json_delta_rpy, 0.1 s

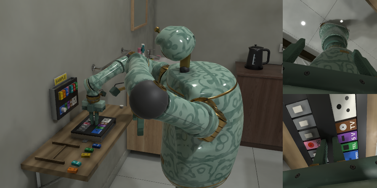R 436 -352 901, 0 0 -100, -91 41 0, 14. L 277 123 1113, 0 0 -100, 0 -100 0, 110. Base. Camera 409 1042 1567, -14 -93 -35, -99 15 2

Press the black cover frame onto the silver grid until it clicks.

{"right": {"position": {"x": 0.0, "y": 0.1, "z": -1.0}}}
